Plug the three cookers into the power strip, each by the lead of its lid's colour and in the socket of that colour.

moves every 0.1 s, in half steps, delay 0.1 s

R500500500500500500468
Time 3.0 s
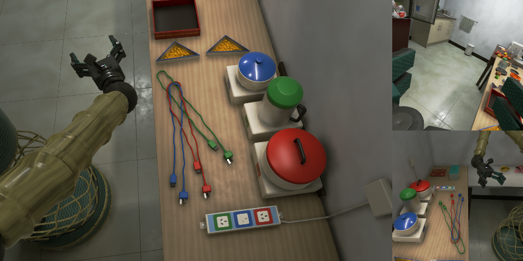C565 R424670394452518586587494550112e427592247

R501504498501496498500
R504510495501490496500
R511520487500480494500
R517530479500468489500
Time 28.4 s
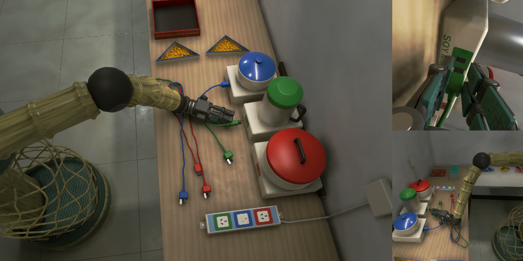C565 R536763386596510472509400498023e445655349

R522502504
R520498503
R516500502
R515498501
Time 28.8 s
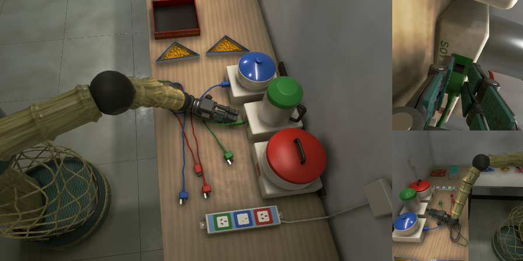C565 R541764387595510471509400498023e446658349

R512500502
R507500503
R506500502
R504500500502498501500
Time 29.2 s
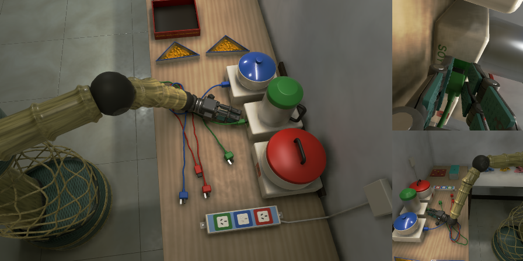C565 R543764388595509471509400498023e445660349

hold
hold
R506500500498500499500
R506500500496500500500
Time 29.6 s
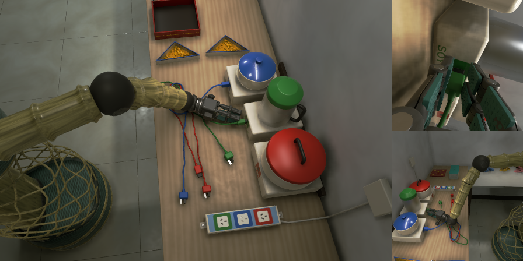C565 R543764388595510471509400497023e446659349

R508500501
R508500501500498500500
R506498500504498500500
R506498500508498501500e507496488
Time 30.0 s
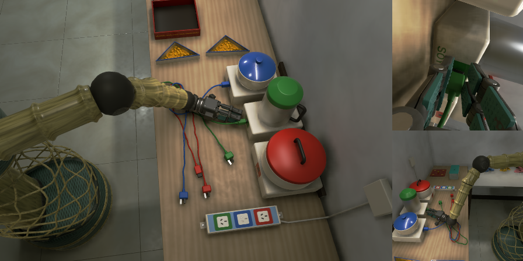C565 R544764388595509471509400499023e445660350

R508498501
R511500500500498500500
R515500499500496500500
R519502501498494499500
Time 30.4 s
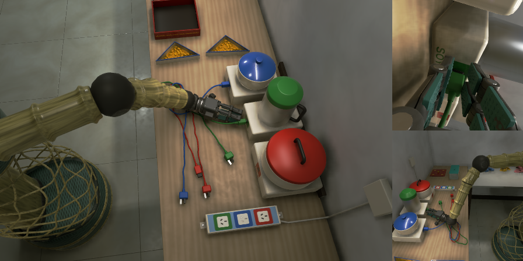C565 R544763388595510471510401497023e446660349

R522502500
R520502499500494500500
hold
hold
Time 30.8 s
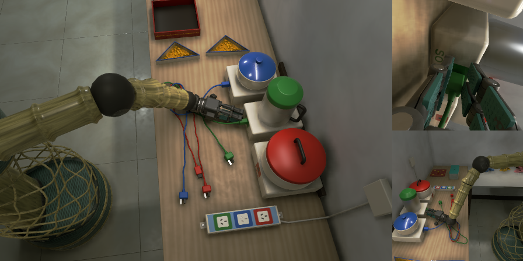C565 R545764388596509472509400498023e446661349

R515500499
R511500500500496500500
R507500498500498500500
R504498500
R501498498
R498498499500500500500
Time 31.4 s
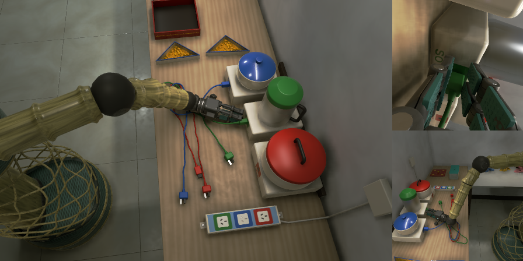C565 R545764388596509472509400497023e446661349

hold
hold
R498498499500500500516
hold
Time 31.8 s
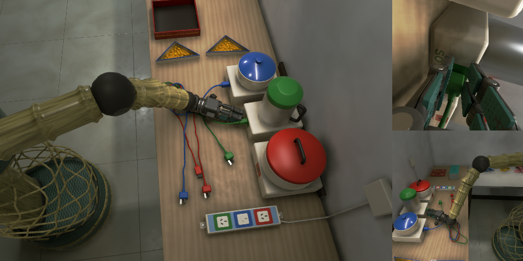C565 R545764388596509472509400497023e446660349

hold
hold
hold
R497500503
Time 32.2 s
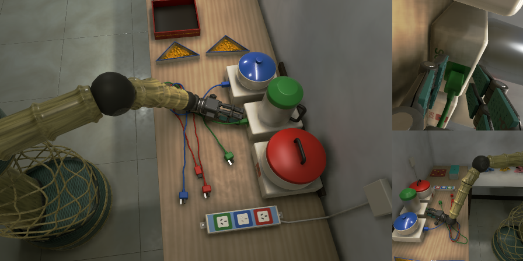C565 R545763388596509472509400497039e446660349

R492500505e501502496
R483500511
R480500514
R476494519
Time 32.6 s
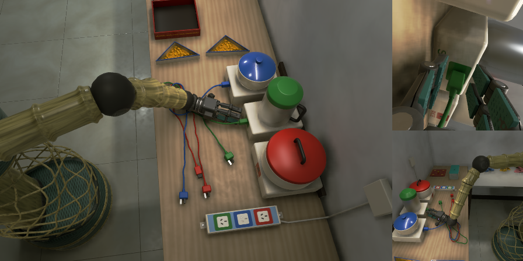C565 R543764390596509472509400497039e446660349

R471494519500500500527
R471488514
R473480509e499478504
R479474505e500476500
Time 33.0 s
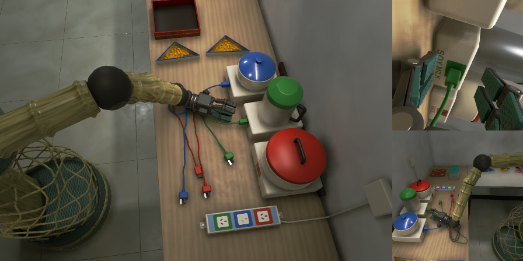C565 R537762393596509472509400497066e444657352

R484472502e500476500
R489478500
R494482500
hold
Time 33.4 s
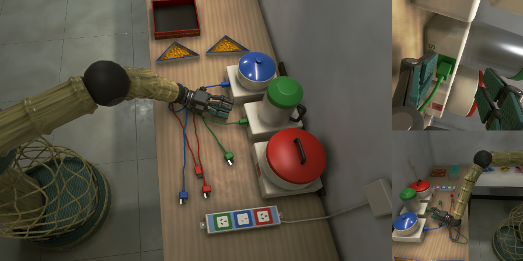C565 R534757393596509472509400497066e444651352

hold
R500498500
hold
hold
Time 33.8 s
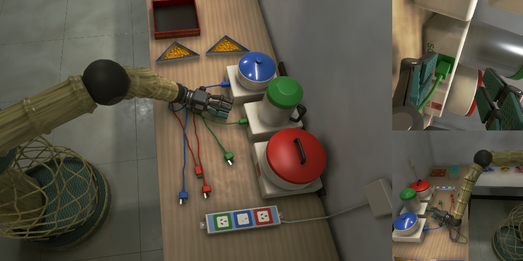C565 R534756393596509472509400497066e444650352

hold
R497492501503506503514
R495480502508512507500
R494464500515522510500
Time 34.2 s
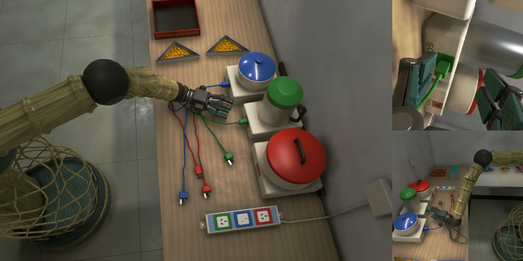C565 R533755393595511470510401496075e444650352

R491456495522530510500e507470477
R492448488531538508500e511474470
R492448477537546504500e511476466
R491452469538550495500e511488470
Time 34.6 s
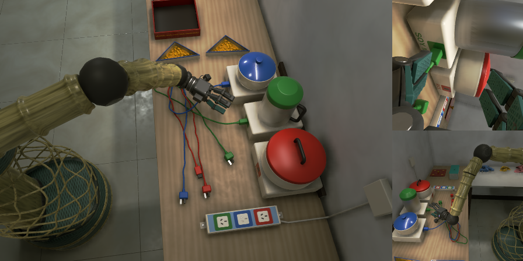C565 R531744391581527448512406469080e445642345

R492460460537550487500e511494472
R493470457536548478500e513504473
R495478453535548471500e513510473
R493488450532546467500e511512476
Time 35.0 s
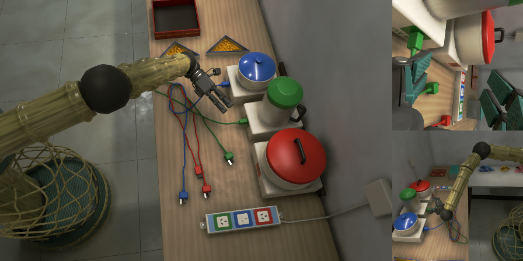C565 R530737383566533432488416447080e447641340

R493496450529544464500e511516476
R492508454528542460500e512524481
R495518453527540457500e512528481
R496528454526536454500e505518493
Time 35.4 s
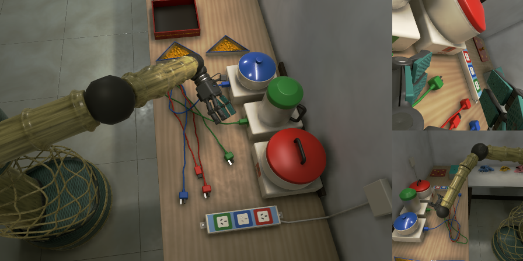C565 R529737372551534421448439440080e450645335

R495538457525530452500e501514503
R493548463523526451500
R493556467522522453500
R497558473520518459500
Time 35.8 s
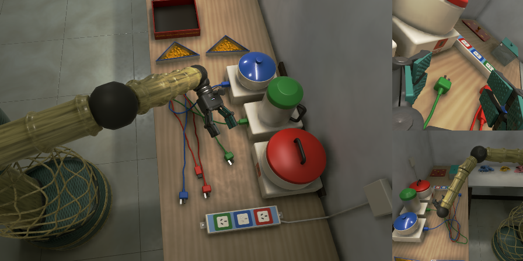C565 R528746363545532417420474446080e451649334

R497550480517512468500e508538490
R497534490510506478500
R498522495505504487500
R499510497502502494500
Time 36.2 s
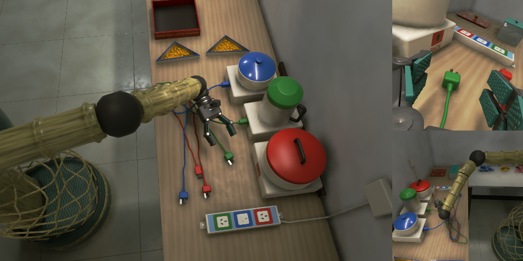C565 R527756360545532417412498452080e452657332

hold
hold
hold
hold
R501502496500498500472
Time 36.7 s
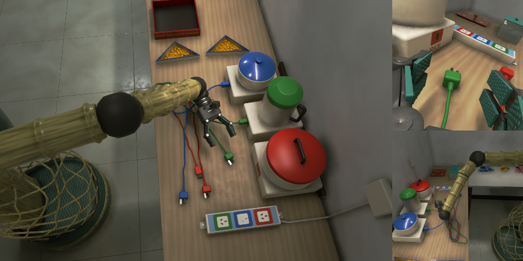C565 R527757359545532417412500452080e452658332

R505506491
R509510482500498500500
R514512475500498500500
R515516472500496500500e506506479
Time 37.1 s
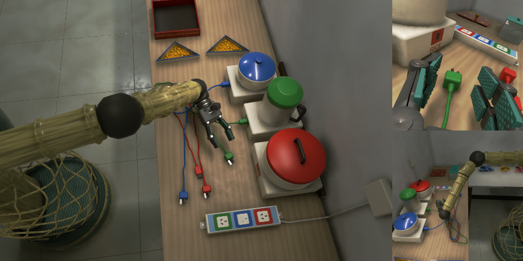C565 R528758357546532417413500451051e453658331

R515520473e505512481
R513522477500498500500e504516489
R511522483500498500500e506514490
R507520488
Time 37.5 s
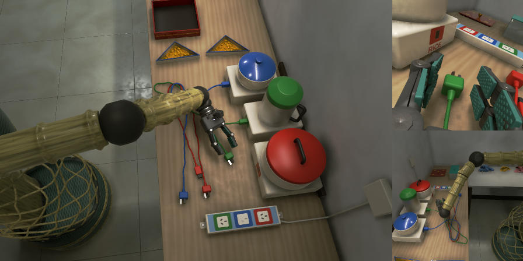C565 R532762352548532418414500450052e454660328

R503518493
R503510497
R501508498
hold
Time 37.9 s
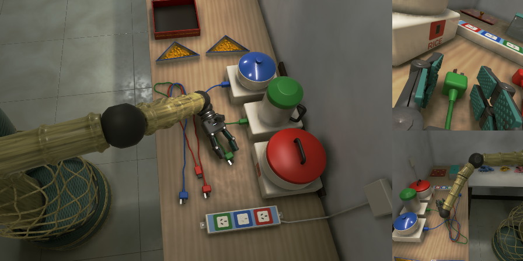C565 R533766350548532418414500449052e454663327

hold
R500498500500500500460
R500500500500500500460
R500500500500500500460
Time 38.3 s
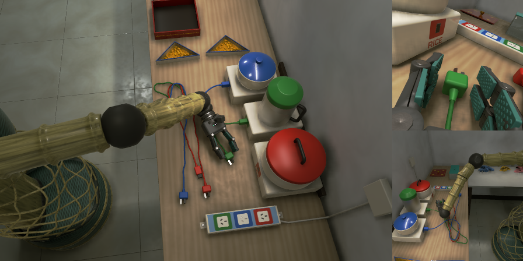C565 R533766350548532418414500449047e454663327

R500500500500500500490
R500498500500500500490
R498492499500500500490
R498482499
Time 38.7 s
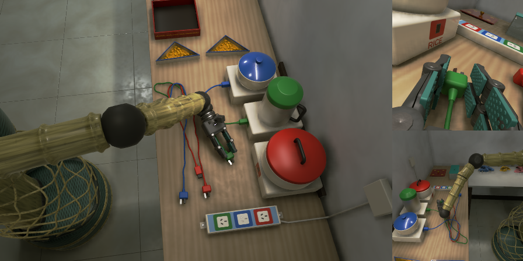C565 R533766350548531418414500449033e454664328

R500466500
R500454500e501464485
R499448502e501460481
R500452500500500500500
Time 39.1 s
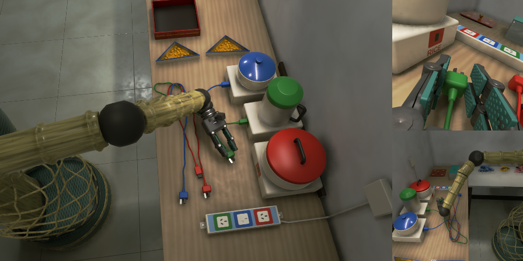C565 R533759349548532418414500449033e454656325

R500462500
R500476500
R499488502
hold
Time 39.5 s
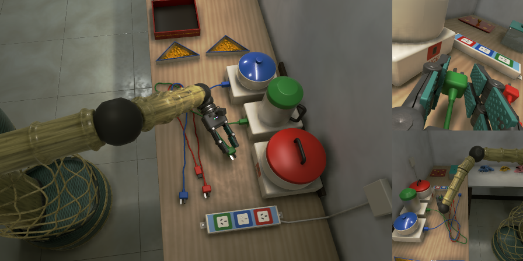C565 R533752349549532419414500449033e454651324

hold
hold
R502494494504504495500
R507486488509510488500
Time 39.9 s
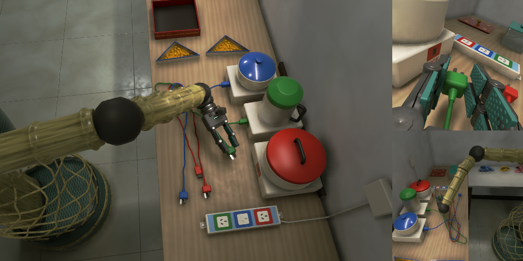C565 R533751350548532418414500449033e454651324

R512476479516518480500
R515468472523526474500e507490466
R519460462526532465500e508490456
R522458455528538460500
